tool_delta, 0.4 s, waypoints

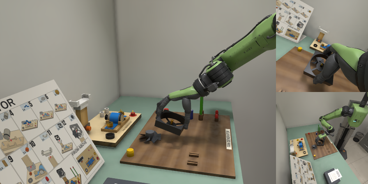R 108 338 836, -27 96 -6, -89 -23 40, 86, tips 15 -4 125, 21 97 125, 4 98 125, -12 98 122. Base. Camera 428, -1 27 96, 100 3 0

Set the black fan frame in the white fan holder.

R513548477484487469486t498538499i500476501m500486500r500494501 B500500500
